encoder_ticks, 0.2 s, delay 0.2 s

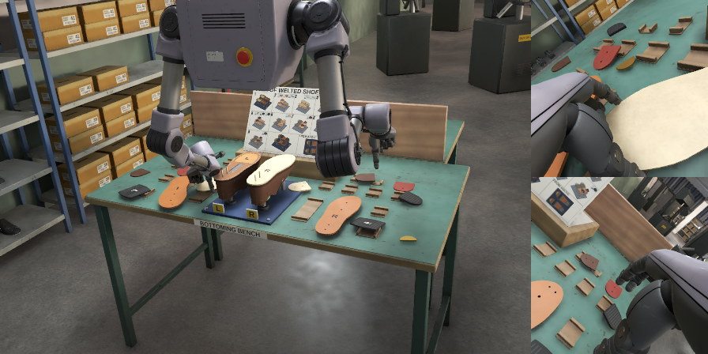R joints -38 15 135 10 -50 0, 306 -290 220, 16 0 -99, 97 18 16, 83, tips 15 -2 125, 25 96 126, 5 96 125, -11 40 66, -27 38 59. L joints -19 10 77 -36 -39 96, 322 415 6, 17 -7 -98, -46 -89 -2, 61, tips 15 5 124, 25 -99 126, 5 -43 74, -11 -40 66, -27 -38 59. Torso joints 662. Base. Camera -1195 -690 837, 80 44 -40, 45 -89 -7
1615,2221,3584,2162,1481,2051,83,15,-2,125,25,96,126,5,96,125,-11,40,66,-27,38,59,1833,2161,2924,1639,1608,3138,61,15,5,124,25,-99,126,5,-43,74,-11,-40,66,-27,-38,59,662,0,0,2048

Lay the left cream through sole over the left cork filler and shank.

1615,2220,3584,2162,1480,2050,83,15,-2,125,25,96,126,5,96,125,-12,40,65,-27,38,59,1824,2165,2954,1660,1589,3118,45,15,-8,126,24,-88,127,5,-43,69,-11,-40,61,-27,-38,55,663,0,0,2048
